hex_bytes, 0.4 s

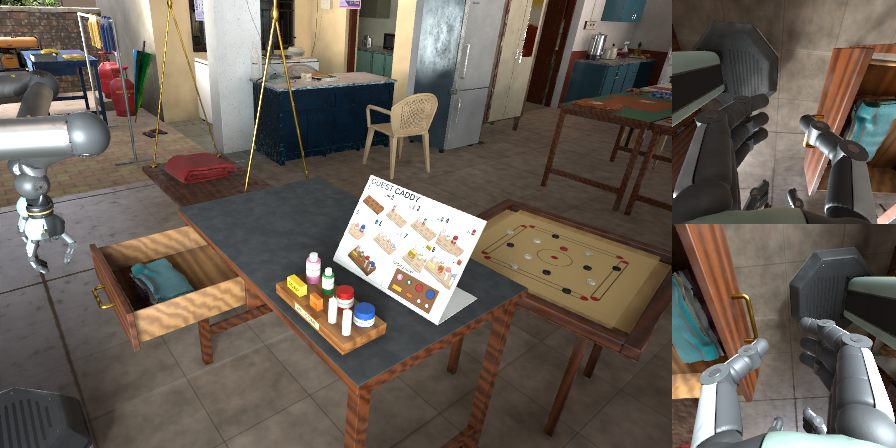R -767 698 1090, 1 100 -2, -80 0 -60, 36, tips 0 -28 145, 23 26 147, 0 26 147, -23 25 147. L -872 696 1223, 0 100 0, 79 0 61, 36, tips 0 28 145, 23 -26 147, 0 -26 147, -23 -26 146. Base. Camera 1565, 2 45 89, 100 -4 0

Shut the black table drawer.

8007C38438677F7800B8E80080F8078007EE8068007F18008007E27FF8027FE800800800800B658008008008008008008008008008008008007FB800800
